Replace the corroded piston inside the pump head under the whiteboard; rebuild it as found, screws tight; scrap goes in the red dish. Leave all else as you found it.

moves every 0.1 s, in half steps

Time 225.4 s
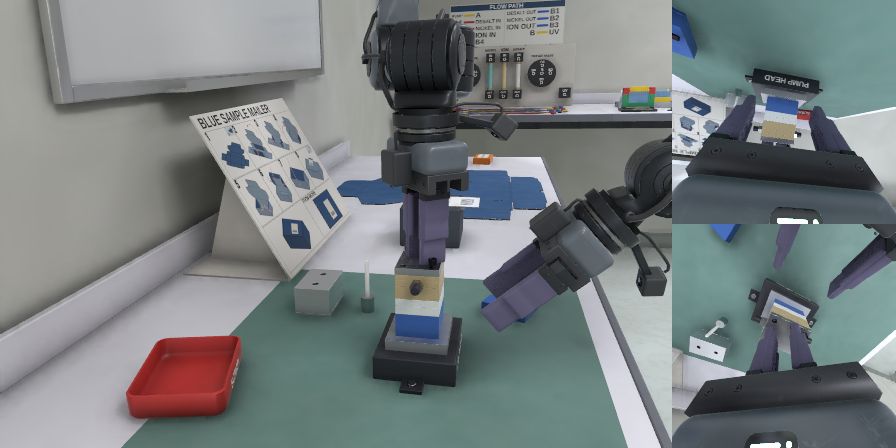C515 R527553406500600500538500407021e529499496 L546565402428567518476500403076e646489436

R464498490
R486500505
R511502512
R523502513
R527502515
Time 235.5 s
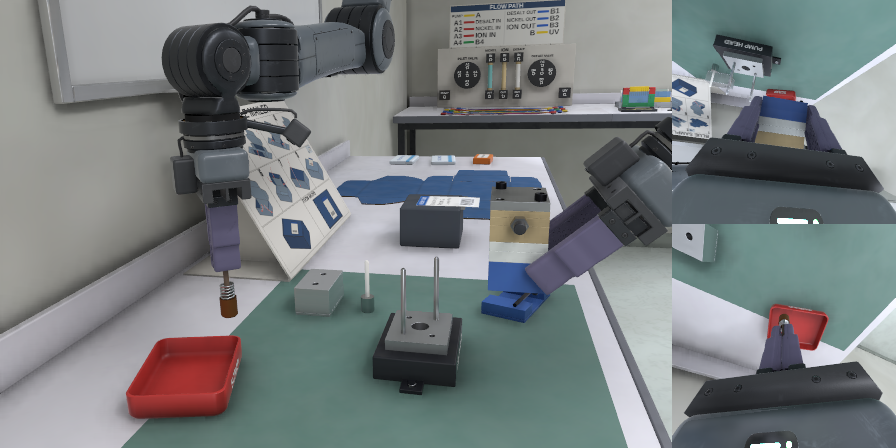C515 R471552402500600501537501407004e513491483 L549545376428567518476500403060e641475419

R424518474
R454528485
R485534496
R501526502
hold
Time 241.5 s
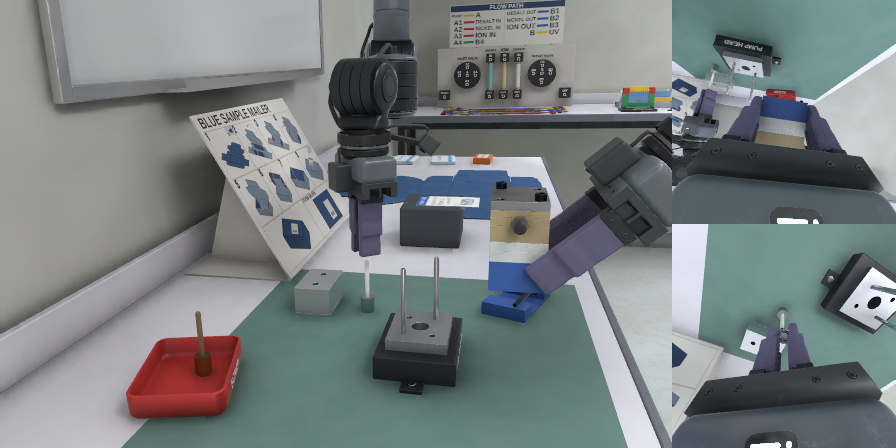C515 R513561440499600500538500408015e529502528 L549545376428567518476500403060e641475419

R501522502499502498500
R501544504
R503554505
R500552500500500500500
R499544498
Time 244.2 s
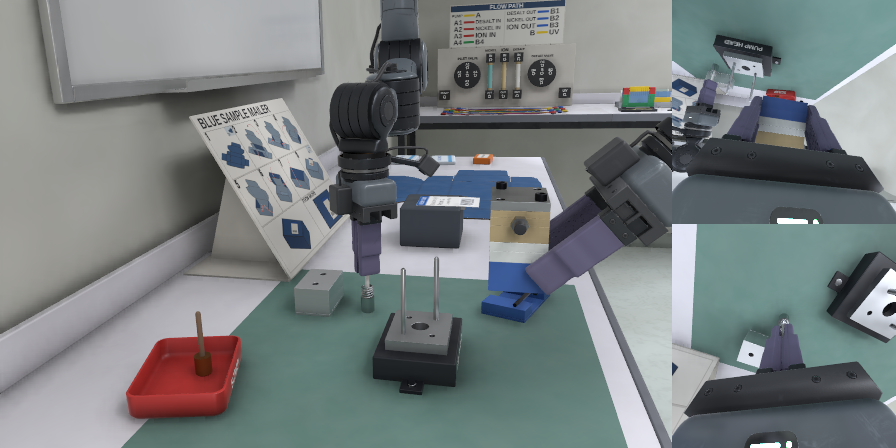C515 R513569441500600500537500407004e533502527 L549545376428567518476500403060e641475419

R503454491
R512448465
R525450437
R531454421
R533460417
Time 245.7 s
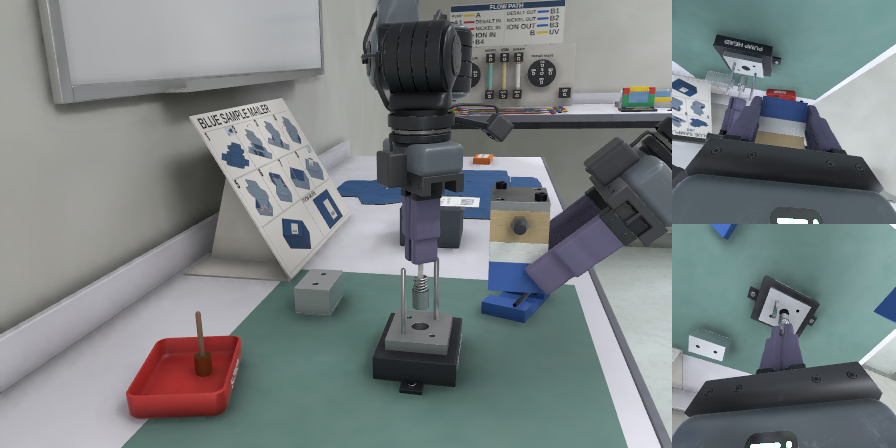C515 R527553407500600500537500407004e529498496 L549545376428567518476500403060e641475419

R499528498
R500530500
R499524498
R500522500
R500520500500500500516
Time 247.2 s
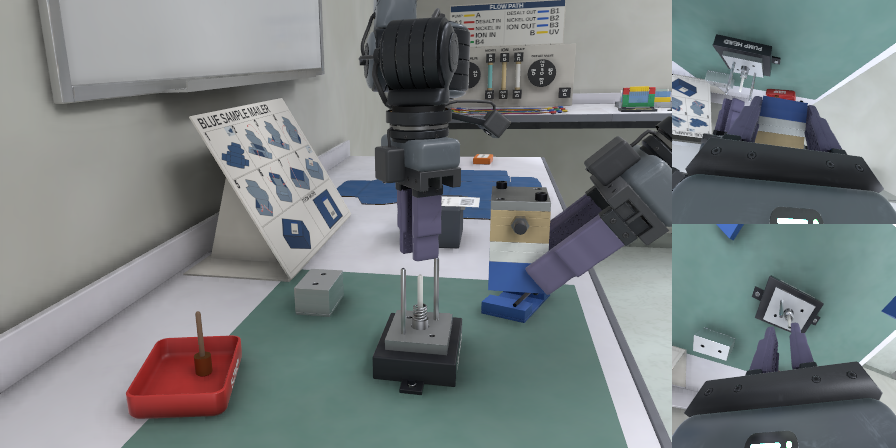C515 R527551411500600500537500407020e528499498 L549545376428567518476500403060e641475419

R498452586 L489498520
R497462599 L477500537
R497468606e470508598 L468502553
R497468602e473502596 L464500561
R498472586 L462500562
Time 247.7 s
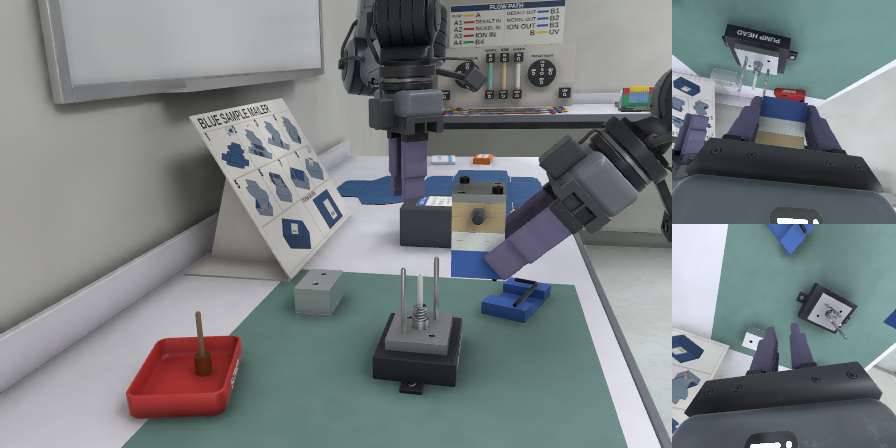C515 R526541435500600499537499407020e519502522 L543546387428567518476500403060e643481425

R498478564 L460500561
R499488534 L460500561
L462498562
L469498550
R499500498 L477498537
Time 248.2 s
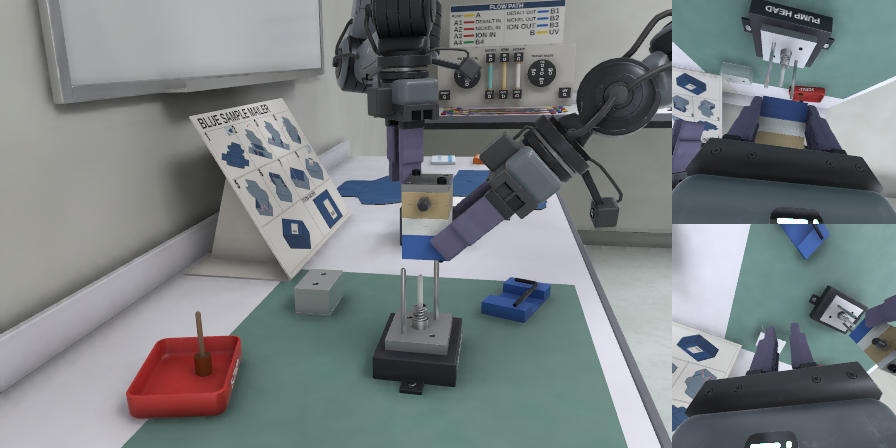C515 R526538444500600500537500407020e516501530 L532547404428567518476500403060e642487433

L487498521
hold
hold
hold
hold
hold
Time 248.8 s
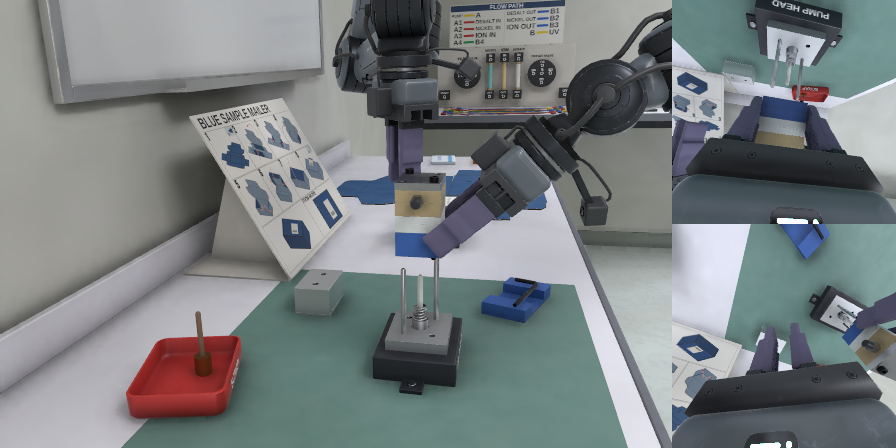C515 R526538444500600500537500407020e516501530 L531547406428567518476500403060e642488435

L499510498
L499524498
L500530500
L500530500
L500536500
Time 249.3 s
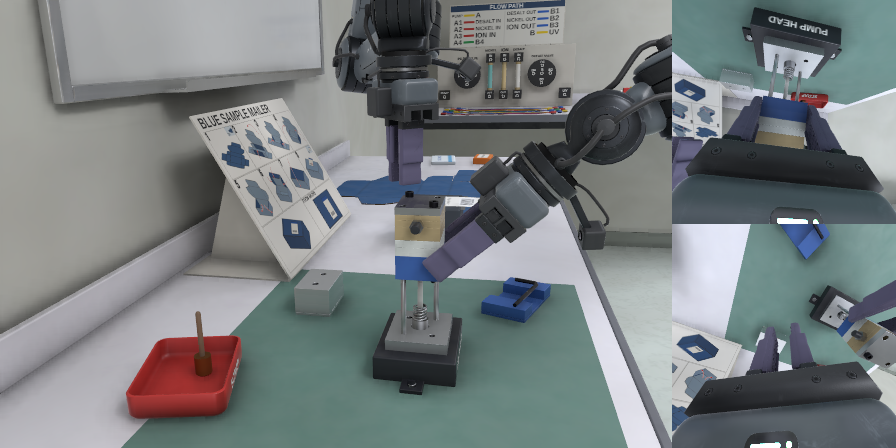C515 R526538444500600500537500407020e516501530 L531554406428567518476500403060e640488435

L500540500
L500536500
L500528500
L500522500
L500518500
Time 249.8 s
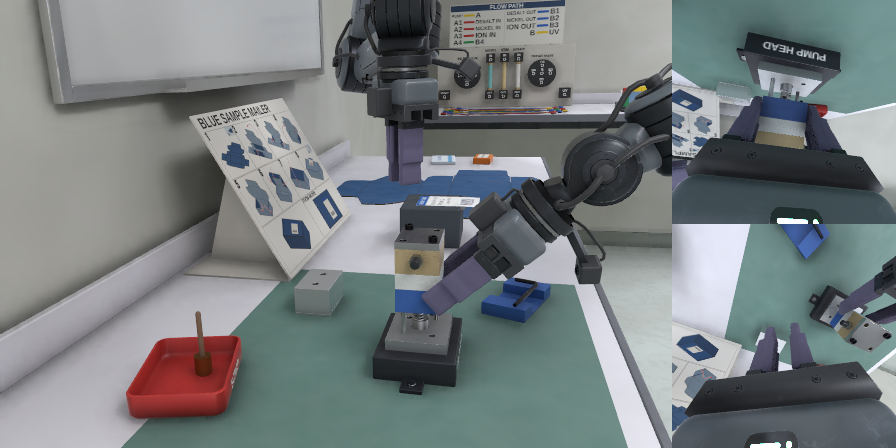C515 R526538444500600500537500407020e516501530 L531564406428567518476500403060e635488436

L500510500
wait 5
L499496498
hold
hold
R499498470 L499502498
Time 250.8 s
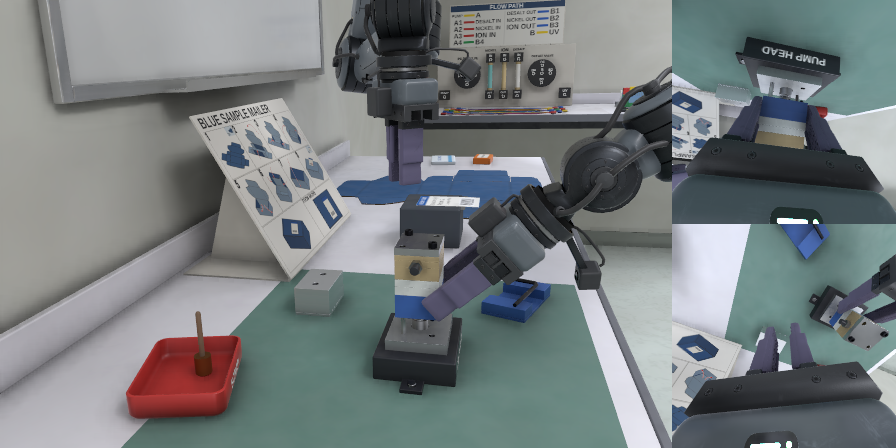C515 R526538443500600500537500407020e516501530 L531565406428567518476500403060e634488435

R496496437 L500508500
R495494414 L499512498
R494492405 L500514500
R495492400498498501500 L500514500
R495494400 L499516498500500500512
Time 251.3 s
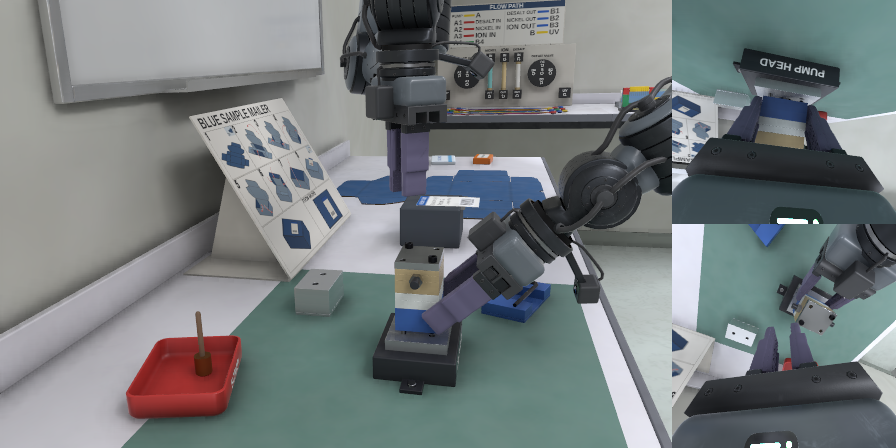C515 R525537419500600500538500407020e520501508 L531569406428567518476500403060e632487435

R494504410 L499510498
R495514421
R497528453
R499536484 L498498501
R498526501
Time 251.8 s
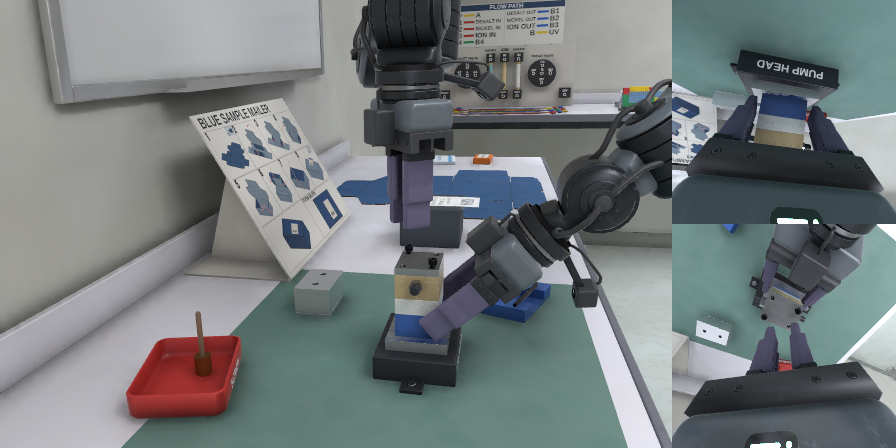C515 R524543405500600500538500407020e525498493 L530570406428567518476500403072e630487435

hold
R500500500
hold
hold
L504498499
L519482496
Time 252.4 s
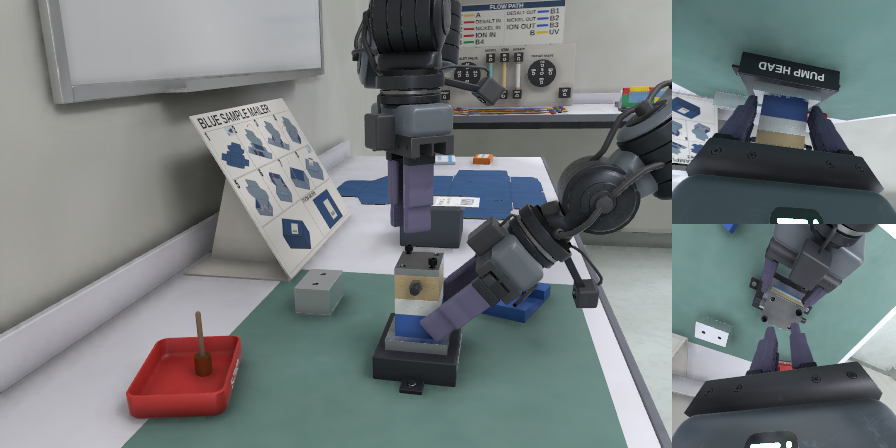C515 R524543405500600500538500407020e525498494 L531570406428567518476500403072e631487435

L539466493
L558460497507494495500
L564460505513488491460
L556472518521484488460
L544488526524482486460
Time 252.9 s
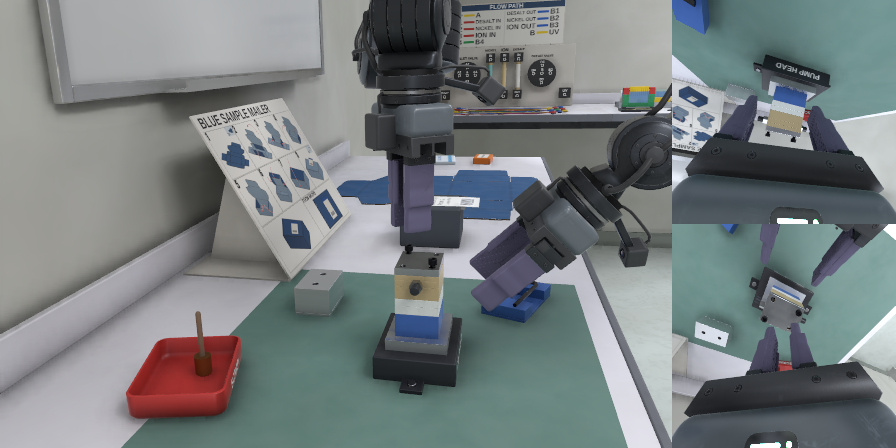C515 R524543405500600500538500407020e525498494 L545560406431570518484510402072e648491438

L537496530525480483500
L533498531525480483460
L535500530523478484460
L534500532522478483500
L534500532522478483500
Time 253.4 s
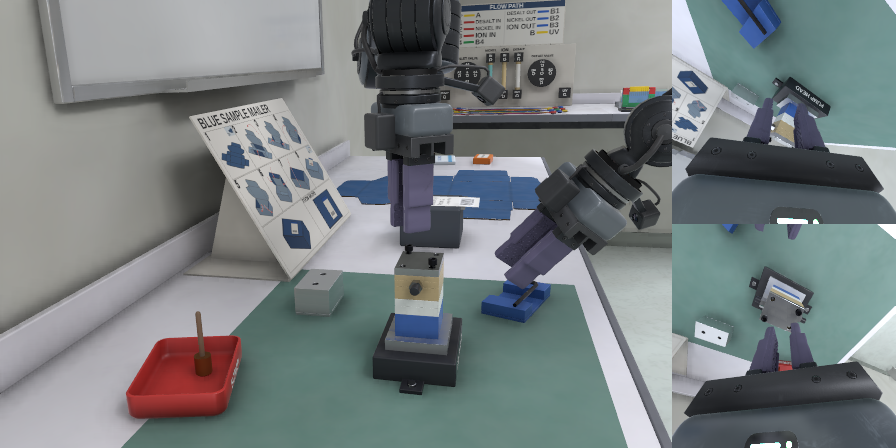C515 R524543405500600500538500407020e525498494 L554560414437575521505531405032e655493444

L533500531522478483500
L535500530522478483500
L533500531522478483500
L533500531521476481500
L533500531519476482500
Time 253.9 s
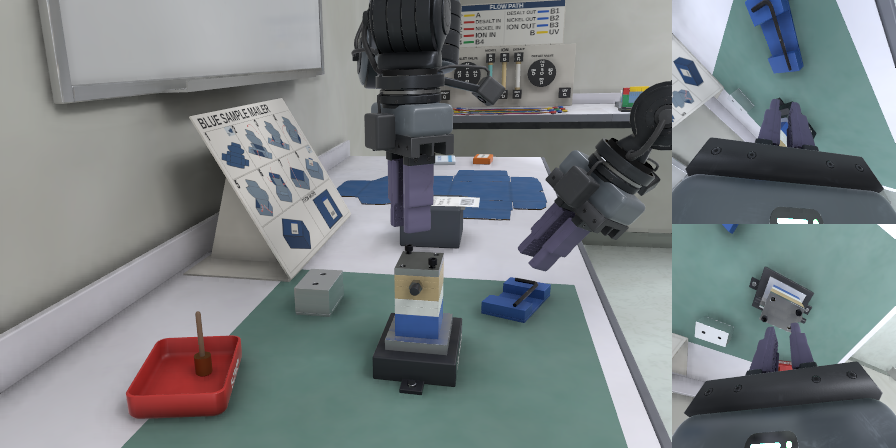C515 R524543405500600500538500407020e525498494 L564560423447581524534547419015e660495450

L533500531519476482500e520502511
L536500531519476482500e524496500
L535498530518476480500e528490495
R500500500 L533500531518476480500e528490491
L527510532516476482500e523492494
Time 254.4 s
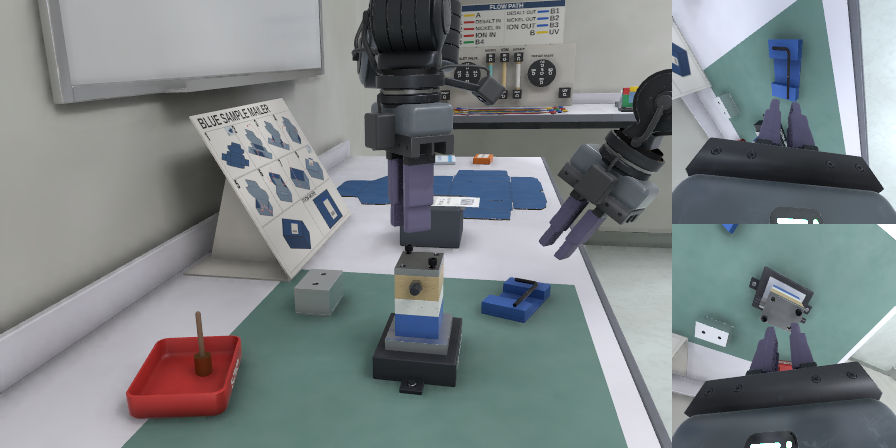C515 R524543405500600499538500407020e525498494 L573559432455585527560551438015e667494450

L519522535515476483500e515494497
L503532529509486489500e501500502
L490534517
L488522508
hold
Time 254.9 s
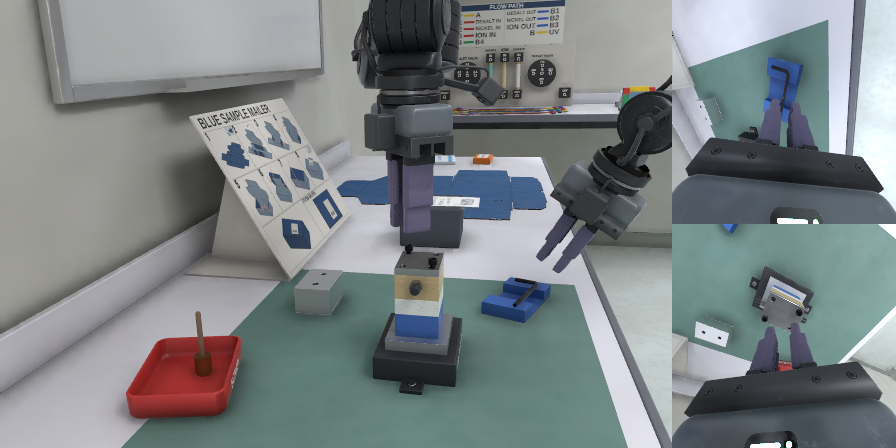C515 R524543405500600500538500407020e525498494 L574566438460587529570550449015e667494451

L502500499500500500500
hold
R500502500 L497504502
R500518500 L486524507
R501536502 L477546513
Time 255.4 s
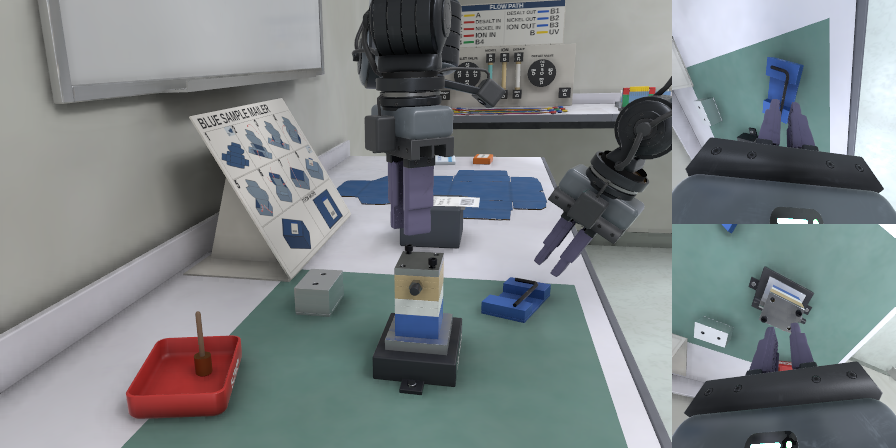C515 R524545405500600500538500407020e526498494 L573569438460587529570550449015e666495452

R501542502 L476546514
R502540499 L482536512
R504524495 L487530509
R507508493 L490526507500500500485
R515502497 L493516505
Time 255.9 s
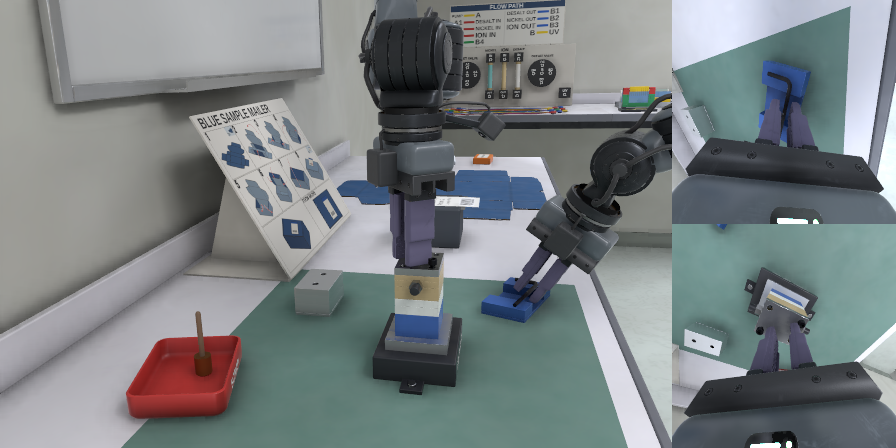C515 R525552405500600500538500407019e528498494 L568579442460587529570550449015e660497453

R527502504
R537502509500500500500
R537502509
R522500511
R505500514
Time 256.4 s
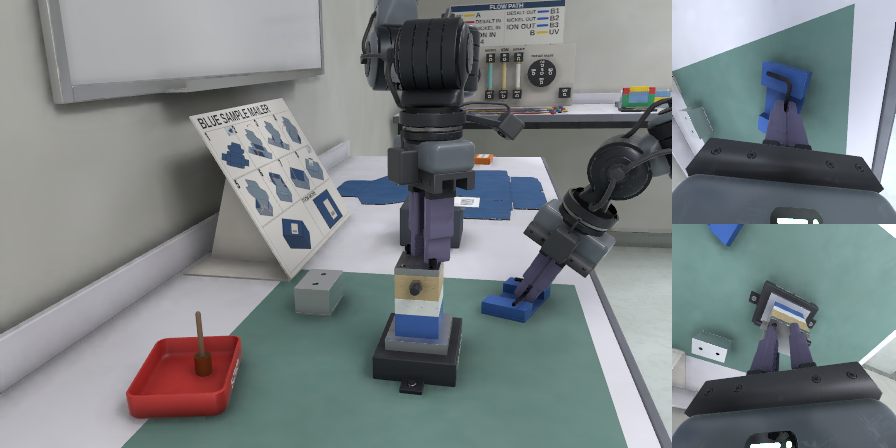C515 R530553407499600500537500407020e529499496 L568580442460587529570550449004e660497454

R487500506
R473500496
R468500488
R468498488
R484498484
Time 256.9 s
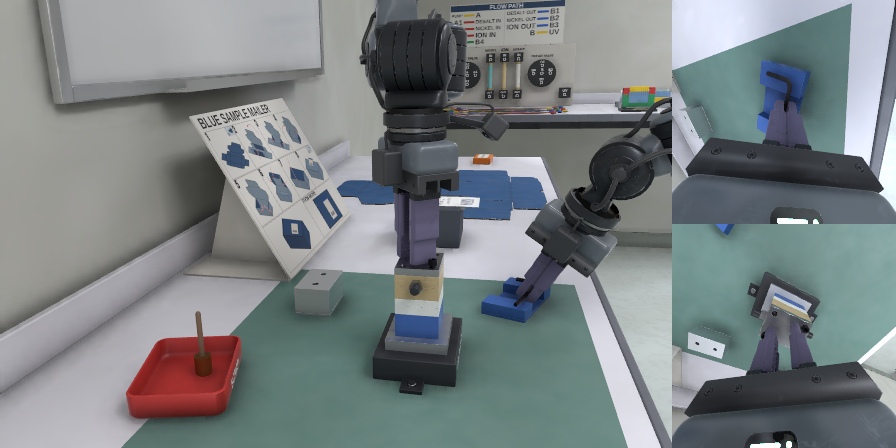C515 R525553406500600500538500407020e528499496 L568580442460587529570550449004e660497454

R502500482 L498496501
R527500494 L500482500
R546500510 L503468498498502501500
R540500519 L507462493491508504500
R512500521 L506464491480512506500
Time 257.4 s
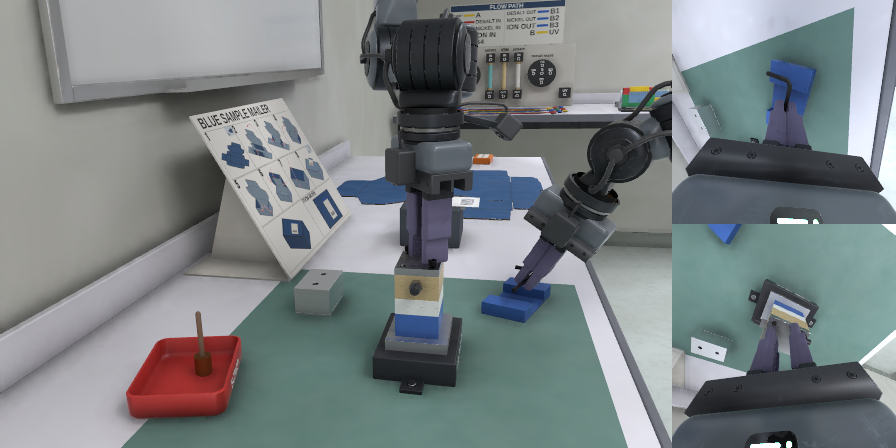C515 R530553407499600500537500407020e529499496 L568574441459587527568549446004e662496453

R475500505 L500474490475516510500
R454500490 L497486492471520510500
R465500478 L498492487470520509500
R493500476 L498492489470520509500
R529498493 L502494489468520507500
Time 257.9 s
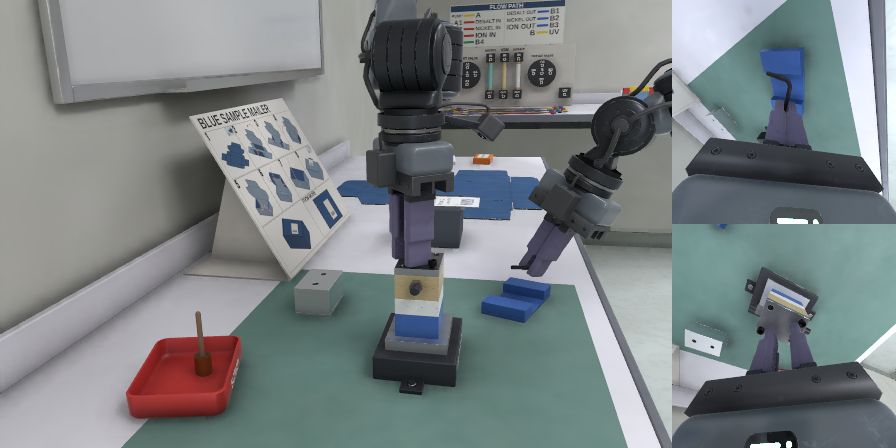C515 R525553405500600500537500407018e528498494 L568569439455589511553536423004e671494454

R548500511 L504496488470520506500
R540500519 L505496487470520506500
R511498519 L504496485467520505500
R475498505 L498494489469520504500
R453500488 L493490493468518503500
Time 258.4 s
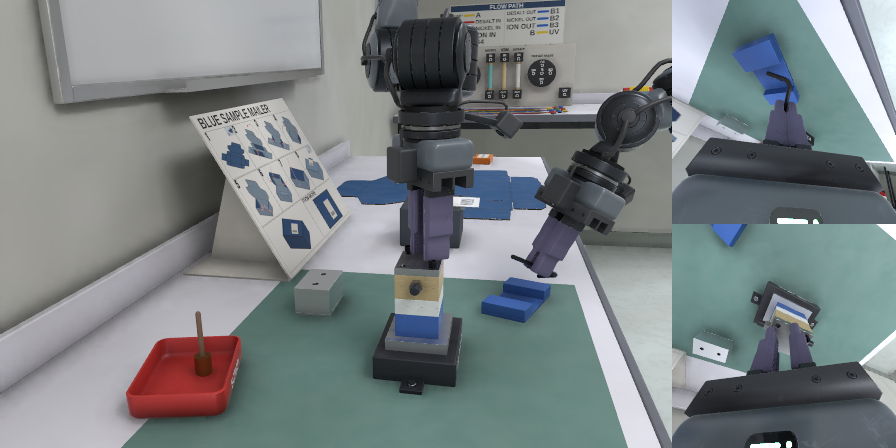C515 R529552408500600500538500407019e528499497 L569568436451587494535513407004e678492454

R465502478 L490488490468518503500
R494500477 L487486492470520501500
R530500491 L490484492468520500500
R548500511 L489480491467518498500
R540500519 L492480491467518498500
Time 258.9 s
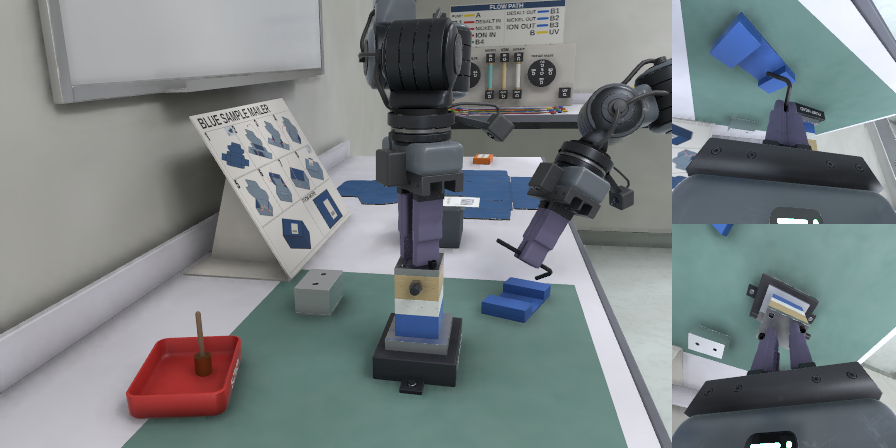C515 R528553406499600501537501407019e529498495 L565564434448583478517485403004e680490451

R511498519 L487476492467518498500
R475498505 L480472492466518496500e485496479
R453500488 L473472496466516496500
R465500478 L472470495468516495500
R494500477 L469466497467516494500
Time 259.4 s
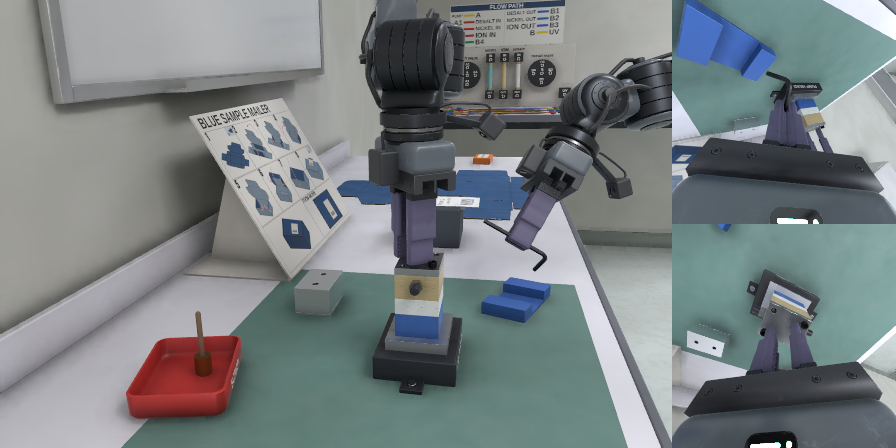C515 R524552406500600500538500407020e528498495 L560557432446575462501455411004e676490447

R530500491 L471462496466516492500
R548502511 L473462496466514492500
R541502521 L475462495467514491500
R512500521 L472460495467514491500
R475500505 L468458495467514491500
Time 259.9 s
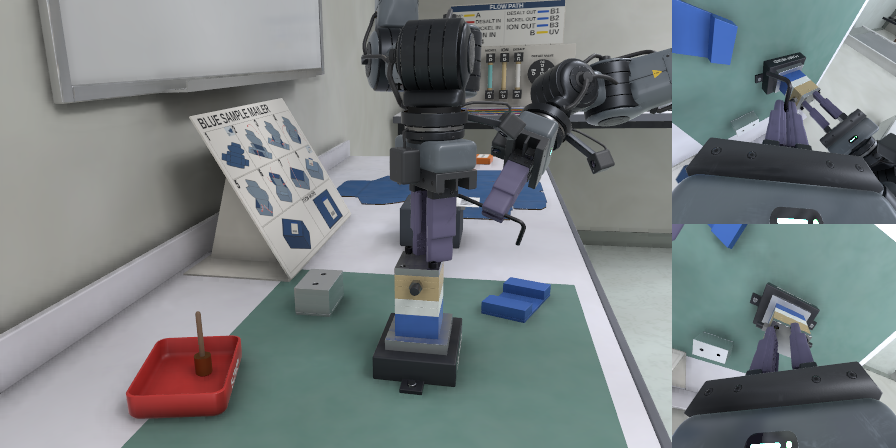C515 R530553408500600500538500407020e528499497 L552546431445565448484430430004e664491442

R453500488 L464460498466512489500
R465500478 L464460498466512489500
R494500477 L464460500466510489500
R530500491 L474466498472508490500
R548500511 L483474500477506491500
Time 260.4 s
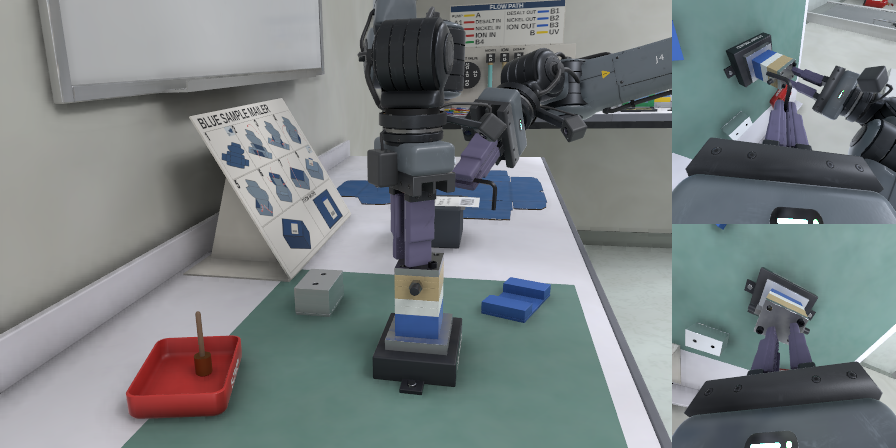C515 R525553405499600500537501407019e528498494 L542535431444552436471415456004e648492441

R542500520 L496486498487504495500
R515500521 L502496499
R477500506
R453500488
R464500476
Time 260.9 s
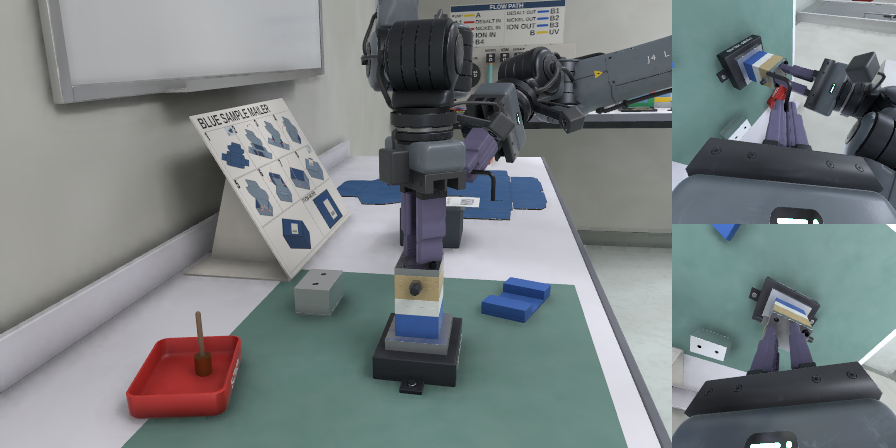C515 R526553407500600500538500407020e528499496 L542534430444550434468413462004e646493442

R494498477
R530498494
R548500511
R542500520
R514500520
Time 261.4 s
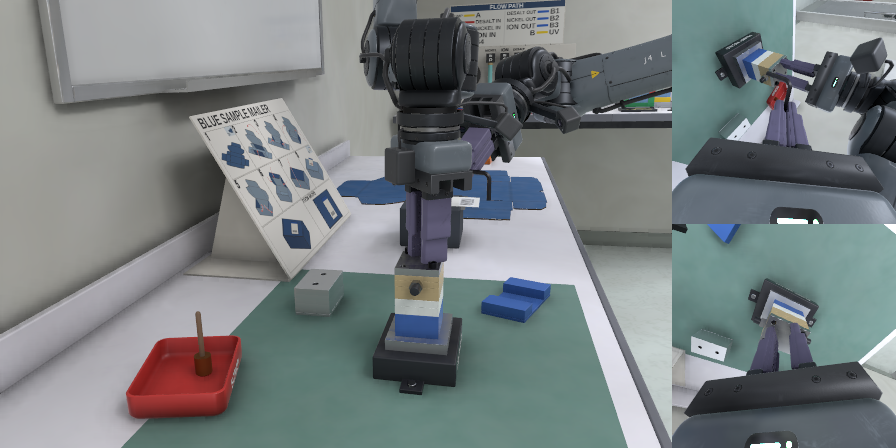C515 R530552407499600500537501407020e528499496 L542534431444550434468413462004e646493442

R476500507
R453498491
R463492484
R484482487
R497462492
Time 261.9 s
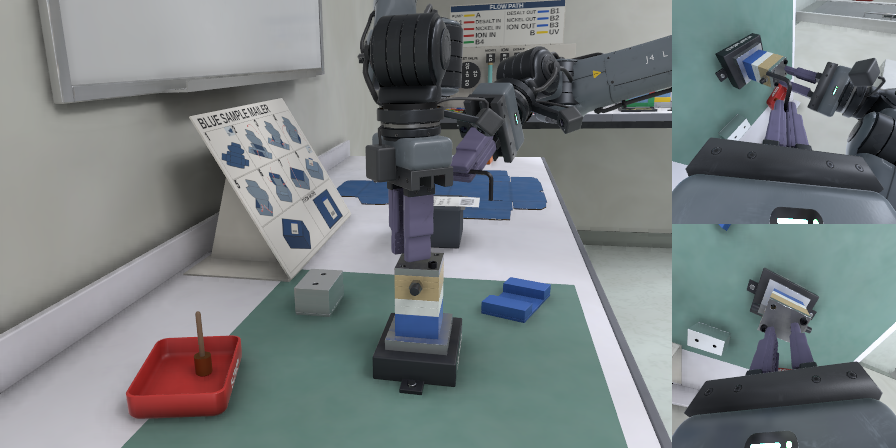C515 R524551406500600500537500407020e528498495 L542534431444550434468413462004e646493442

R502450496
R502464499
hold
hold
R500500500
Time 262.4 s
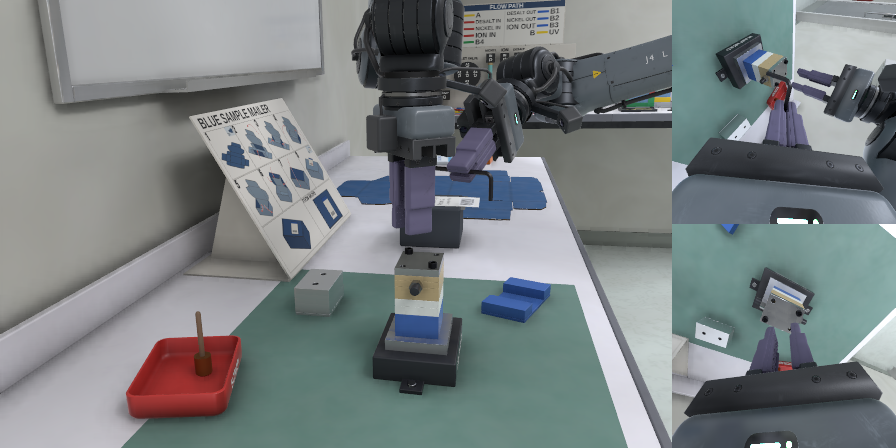C515 R525544405500600500538500407020e525498494 L542534431444550434468413462004e646493442

R499498498500502500500
R492498491500512500500
R485498486500522500500
R481496479500530500500
R479496476500534500500
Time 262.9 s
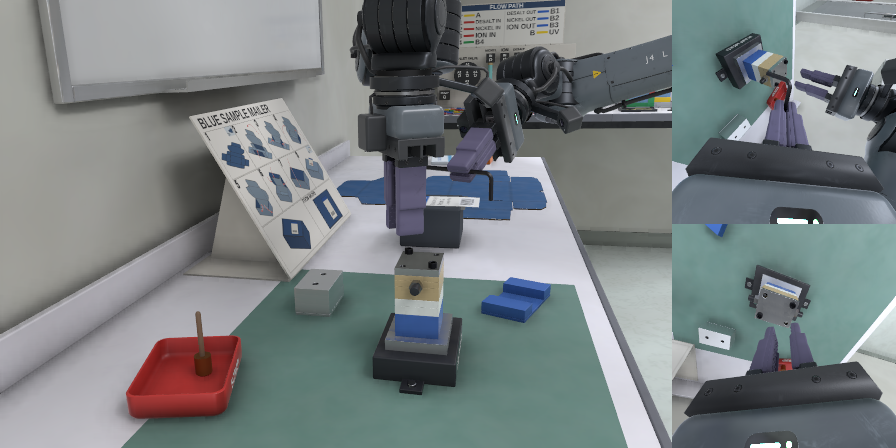C515 R522543402500600500523500403020e524497491 L542534431444550434468413462004e646493442

R478496474500536500500
R478496474500536500500
R476496475500536500500
R476494475500536500500 L497500495500498500500
R478494474500536500500 L483500478502492499500
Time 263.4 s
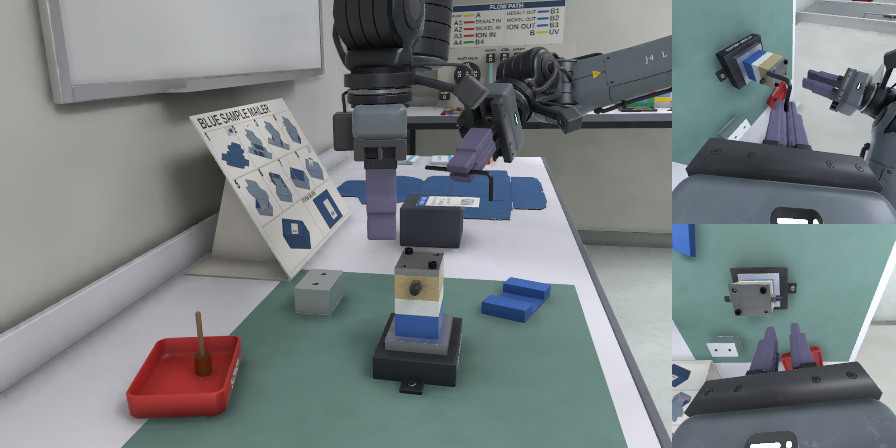C515 R515542395500600500489500401020e523493482 L542534430444550433468413462004e646493442

R478496474500536500500 L466500458502486499500
R476496475498536501500 L452498441502480499500
R476496475498536501500 L447500432502476499500
R476496475500536500500 L444500429502474499500
R478494474500536500500 L446500431500474500500
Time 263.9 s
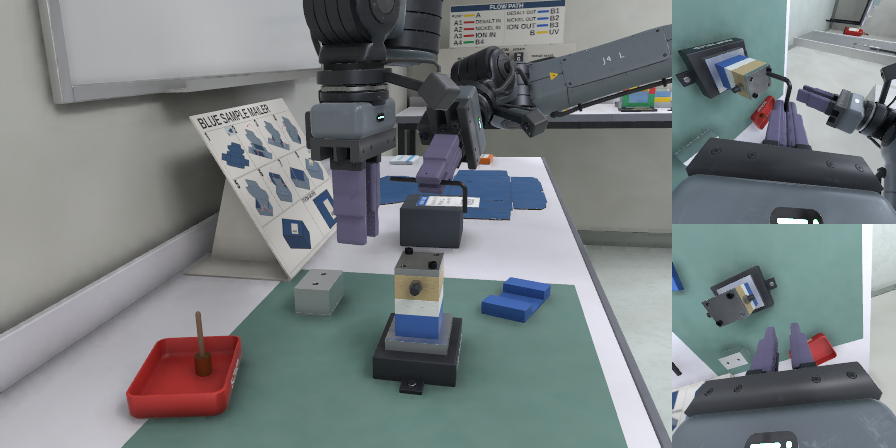C515 R509541389500600500456500410020e523488474 L529534414459551425476414455004e630493445

R478494474500536500500 L448506434498476501500
R478496474500536500500 L456516443498480501500
R478496474500536500500 L475528466498488501500
R478496474498536501500 L490532490
R479496476498536501500 L500524500
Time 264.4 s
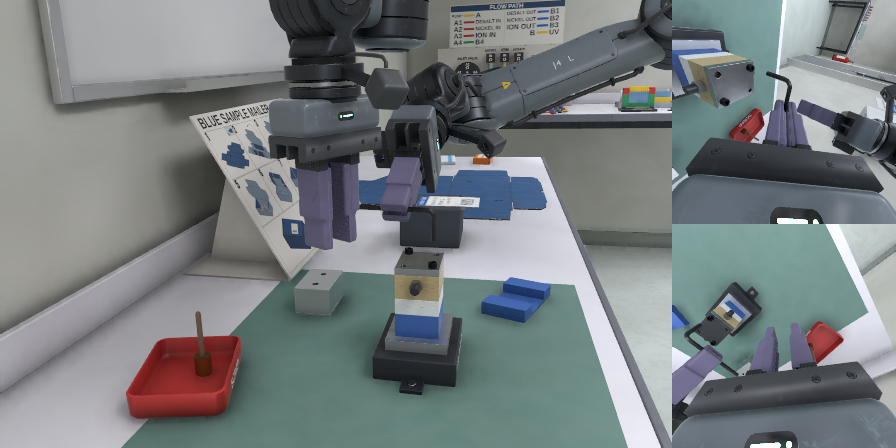C515 R503540381500600500428500431020e524480464 L520539402470550419483413453004e615490451

R479496476500536500500
R475494474500536500500
R476494475500534500500
R482496481500528500500
R487496485500522500500
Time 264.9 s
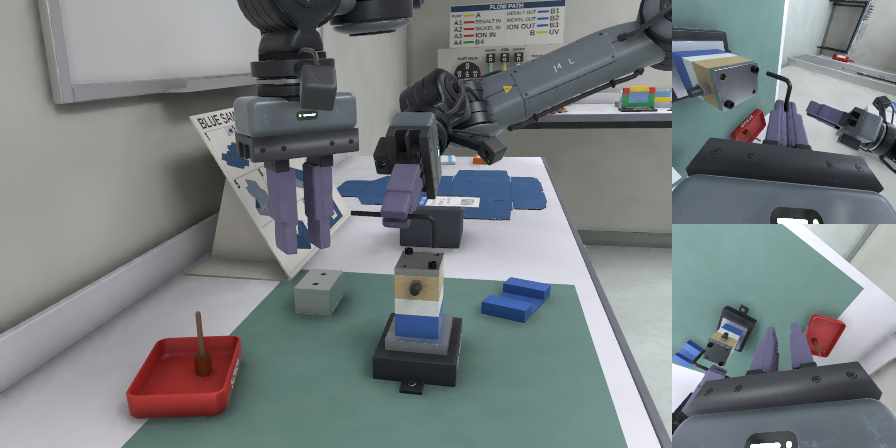C515 R497538375501600500410500457020e523470455 L520540402470550419483413453004e615491452

R492498491501512502500
hold
hold
hold
R500500500
hold
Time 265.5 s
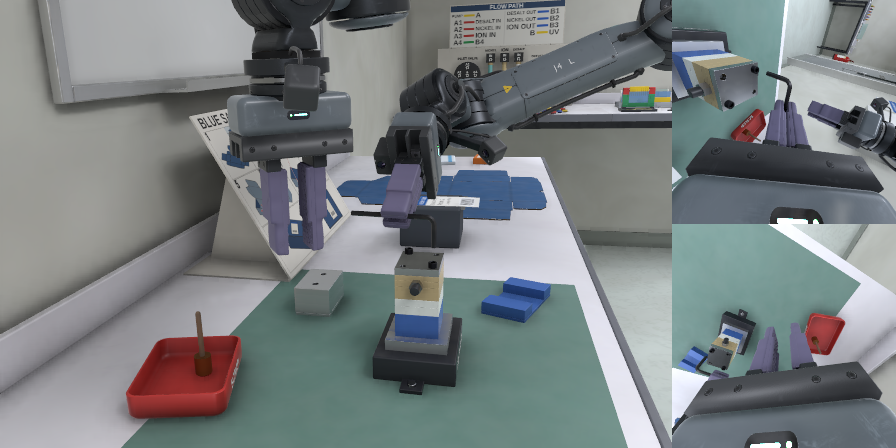C515 R496538374500600500408500462020e523468453 L520540402470550419483413453004e615491452

L500506500
L498514501
L498516501500498500500
L497514502
L498512501
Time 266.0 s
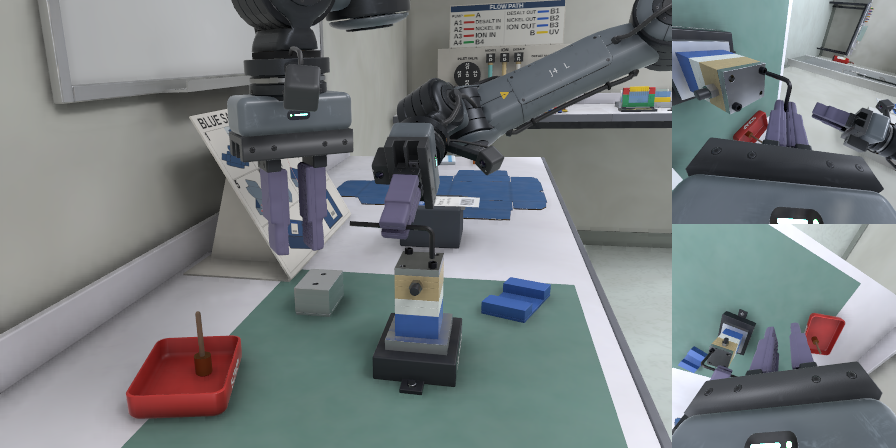C515 R496538374500600500408500462020e523468453 L519543403471550418484413453004e614491453

L500510500
L502508499
L499506498
hold
L501504502502502499500
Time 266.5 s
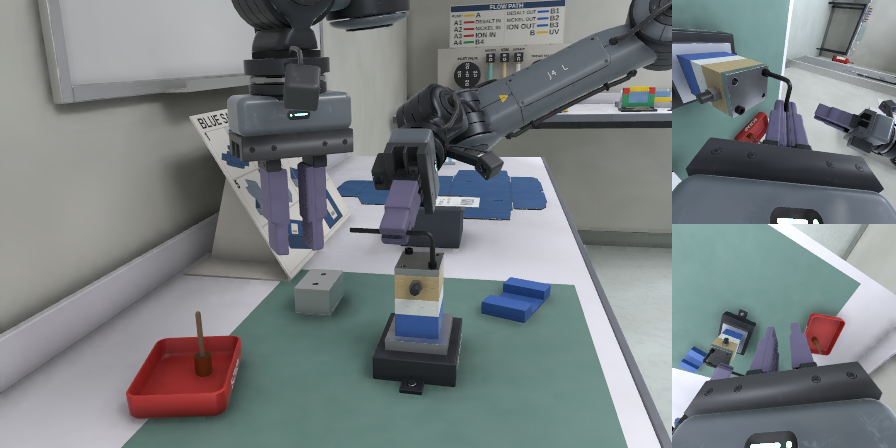C515 R496538374500600500408500462020e523468453 L519545402471550418483413453004e613491454

L502504506503516501500
L502504511501530502500
L506502513501536502500e576510458
L506500513500536500500e573502458
L505500511500536500500
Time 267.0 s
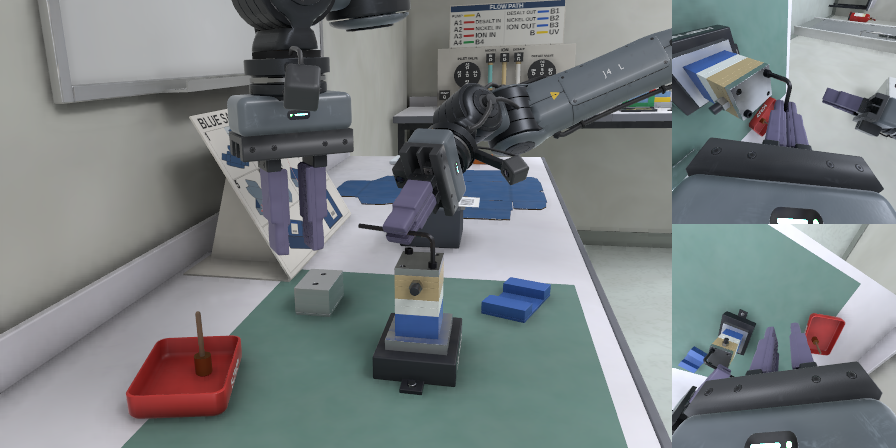C515 R496538374500600500408500462020e523468453 L520545405449550430471413459004e629493446

L505500511499536498500
L507500510500536500500
L507500510500536500500
L508500509499536498500
L508500509499536498500
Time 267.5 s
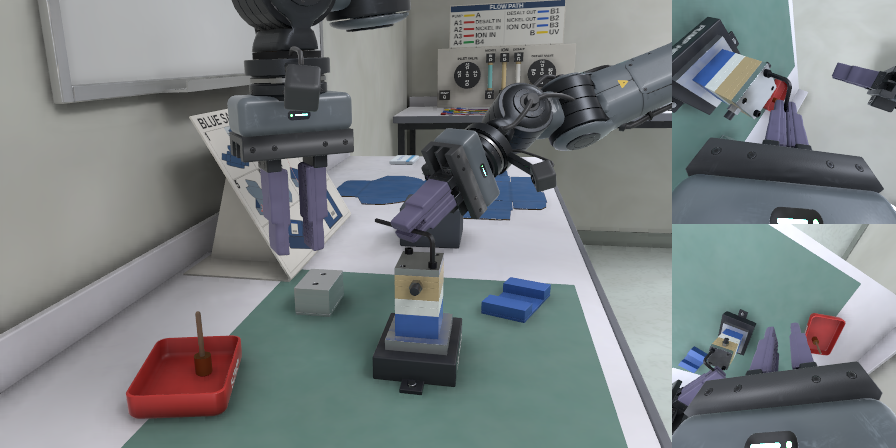C515 R496538374500600500408500462020e523468453 L522545408429550451459413471004e645490437

L510500508499536498500
L510500508499536498500
L512500507499536498500
L512500507497536499500
L513500505497536499500
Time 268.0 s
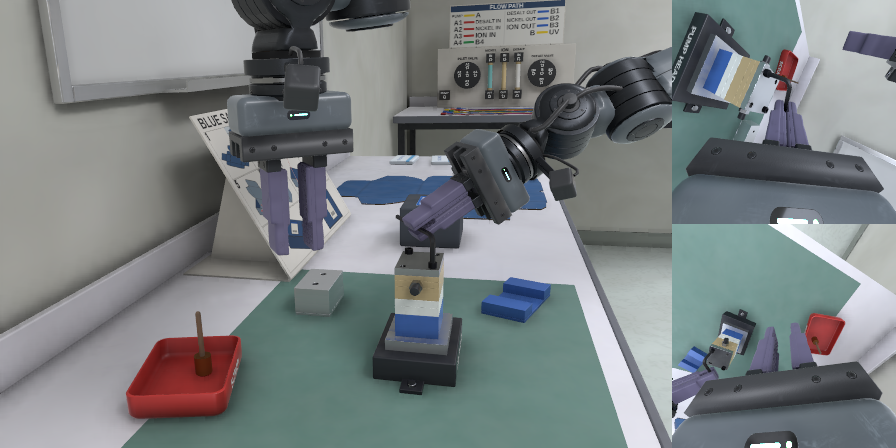C515 R496538374500600500408500462020e523468453 L525545410416550477452413486004e654483428

L512500504499536498500
L514500503499536498500
L514500503497538499500
L516500502497538499500
L514500500497534499500
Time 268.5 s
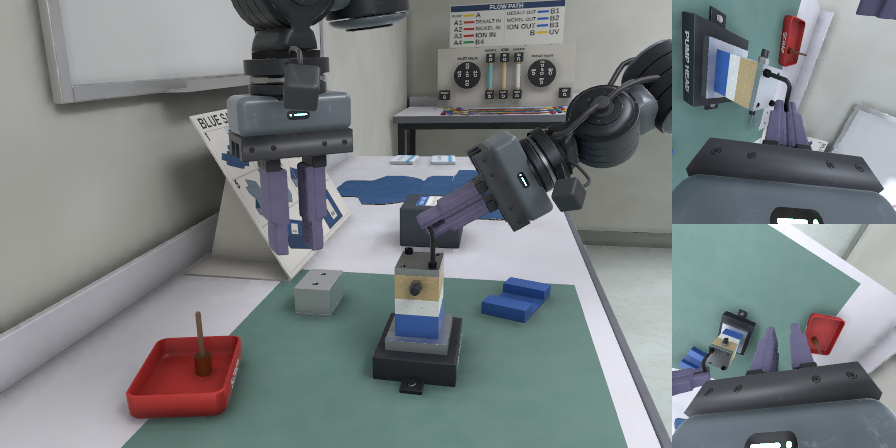C515 R496538374500600500408500462020e523468453 L529545411413550507450413502004e655476420

L510500500497522499500
hold
hold
L499500498497492499500e503500501
L494496499497482499500
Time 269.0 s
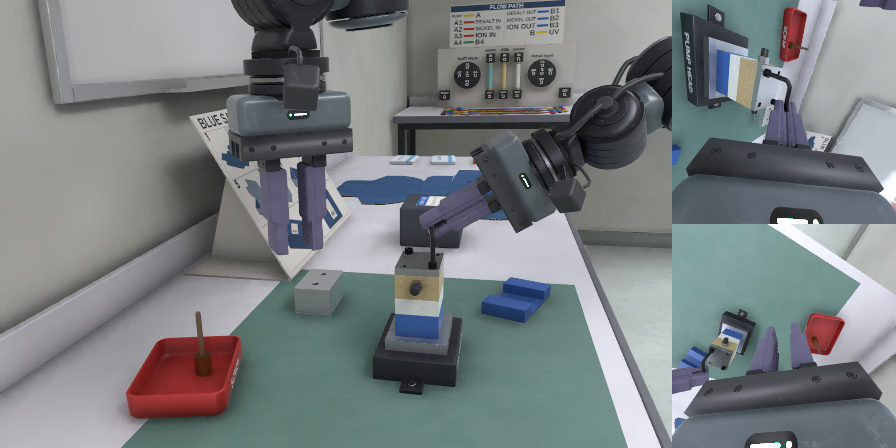C515 R496538374500600500408500462020e523468453 L529545411414550507450413503004e654474418

L494482499497482499500
L494468499499486498500
L488468501503482493500
L486480500505474487500
L483492504504470485500
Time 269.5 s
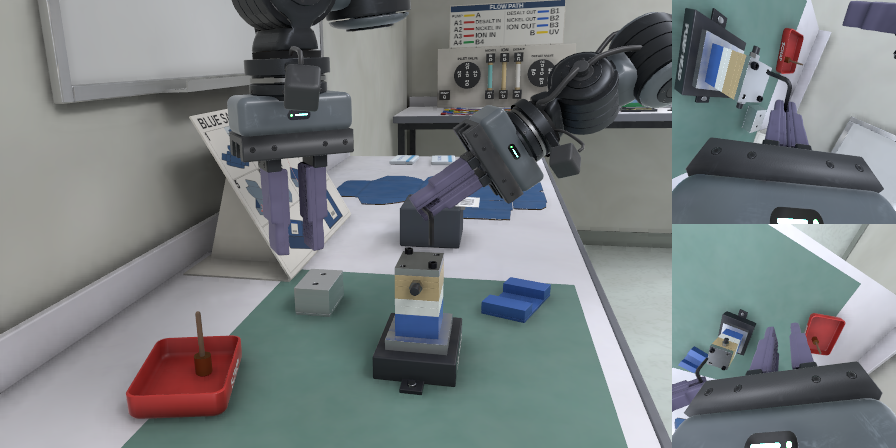C515 R496538374500600500408500462020e523468453 L526539411418556491444417491004e656475419

L485498503503468486500
L486502505504466488500
L486502505502466489500
L487504502500466490500
L485504503500464493500
